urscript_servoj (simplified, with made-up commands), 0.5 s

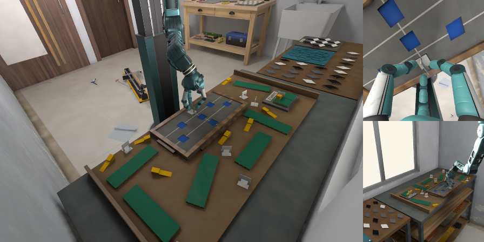R joints 39 20 68 36 -75 102, 463 -237 66, 0 -7 -100, -84 -54 4, 33, tips 0 -25 153, 21 12 152, -21 12 153. Torso joints 811. Base. Camera 979 -728 563, -60 48 -64, 67 74 -7
servoj([0.6731, 0.3571, 1.1955, 0.6239, -1.3117, 1.7828])
rq_move(199)
set_thumb([0.000, -0.025, 0.153])
set_index([0.021, 0.012, 0.152])
set_middle([-0.021, 0.012, 0.153])
set_torso([0.811])
set_base([0.000, 0.000, 0.0000])

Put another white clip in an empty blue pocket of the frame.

servoj([0.5889, 0.3388, 1.3449, 0.5872, -1.3651, 1.9459])
set_thumb([0.000, -0.025, 0.152])
